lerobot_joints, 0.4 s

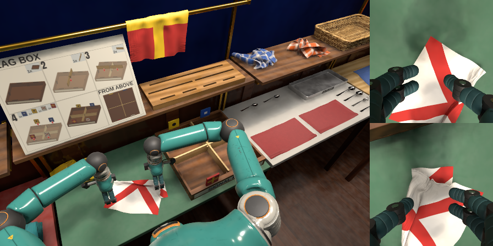R joints 94 49 -78 104 87 -82 -93, 454 -88 873, 0 0 -100, -98 21 0, 46, tips 0 -32 146, 12 31 147, -12 31 147. L joints 95 51 -79 99 88 -80 -123, 484 112 871, 1 -1 -100, 98 -20 1, 32, tips 0 25 145, 12 -25 147, -12 -24 146. Torso joints 452. Base. Camera -80 83 1795, 61 -35 -71, -48 -88 2
{"right_j1.pos": 94.1, "right_j2.pos": 48.9, "right_j3.pos": -77.6, "right_j4.pos": 103.9, "right_j5.pos": 86.8, "right_j6.pos": -82.4, "right_j7.pos": -92.8, "right_grip.pos": 36, "right_thumb_x.pos": 0.0, "right_thumb_y.pos": -32.0, "right_thumb_z.pos": 145.5, "right_index_x.pos": 11.5, "right_index_y.pos": 30.9, "right_index_z.pos": 146.8, "right_middle_x.pos": -11.5, "right_middle_y.pos": 30.7, "right_middle_z.pos": 146.8, "left_j1.pos": 94.7, "left_j2.pos": 50.8, "left_j3.pos": -79.1, "left_j4.pos": 99.0, "left_j5.pos": 87.9, "left_j6.pos": -80.3, "left_j7.pos": -122.9, "left_grip.pos": 26, "left_thumb_x.pos": 0.0, "left_thumb_y.pos": 25.0, "left_thumb_z.pos": 145.2, "left_index_x.pos": 11.5, "left_index_y.pos": -24.6, "left_index_z.pos": 146.6, "left_middle_x.pos": -11.5, "left_middle_y.pos": -24.2, "left_middle_z.pos": 146.4, "t1.pos": 451.8, "forward.pos": 0.0, "left.pos": 0.0, "turn_left.pos": 0.0}

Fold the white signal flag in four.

{"right_j1.pos": 93.0, "right_j2.pos": 48.0, "right_j3.pos": -77.7, "right_j4.pos": 102.9, "right_j5.pos": 85.6, "right_j6.pos": -81.9, "right_j7.pos": -84.3, "right_grip.pos": 36, "right_thumb_x.pos": 0.0, "right_thumb_y.pos": -31.7, "right_thumb_z.pos": 145.5, "right_index_x.pos": 11.5, "right_index_y.pos": 30.6, "right_index_z.pos": 146.8, "right_middle_x.pos": -11.5, "right_middle_y.pos": 30.9, "right_middle_z.pos": 146.8, "left_j1.pos": 94.6, "left_j2.pos": 46.2, "left_j3.pos": -79.6, "left_j4.pos": 91.0, "left_j5.pos": 87.3, "left_j6.pos": -80.0, "left_j7.pos": -135.3, "left_grip.pos": 26, "left_thumb_x.pos": 0.0, "left_thumb_y.pos": 25.8, "left_thumb_z.pos": 145.3, "left_index_x.pos": 11.5, "left_index_y.pos": -25.1, "left_index_z.pos": 146.1, "left_middle_x.pos": -11.5, "left_middle_y.pos": -24.6, "left_middle_z.pos": 146.7, "t1.pos": 451.8, "forward.pos": 0.2, "left.pos": 0.0, "turn_left.pos": 0.0}
